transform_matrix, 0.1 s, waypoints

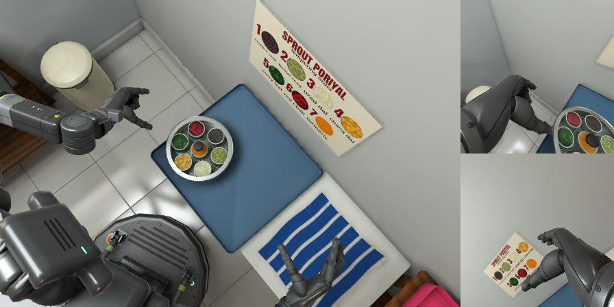R 375 -398 300, 82 56 13, 53 -82 23, 96, tips 15 -12 123, 21 106 124, 4 106 125, -13 107 122, -28 104 102. L 517 128 186, 34 -48 -81, -82 -57 0, 63, tips 15 6 124, 15 -99 126, 6 -43 74, -10 -40 66, -21 -39 59. Camera 322 -226 1064, 21 10 -97, 46 -89 1
right matrix: -0.239 0.527 0.815 0.375 0.120 -0.817 0.564 -0.398 0.963 0.233 0.132 0.300; gripper: 0.096; thumb: 0.015 -0.012 0.123; index: 0.021 0.106 0.124; middle: 0.004 0.106 0.125; ring: -0.013 0.107 0.122; little: -0.028 0.104 0.102
left matrix: 0.465 -0.819 0.336 0.517 -0.661 -0.573 -0.484 0.128 0.589 0.003 -0.808 0.186; gripper: 0.063; thumb: 0.015 0.006 0.124; index: 0.015 -0.099 0.126; middle: 0.006 -0.043 0.074; ring: -0.010 -0.040 0.066; little: -0.021 -0.039 0.059

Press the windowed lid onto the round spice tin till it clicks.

done
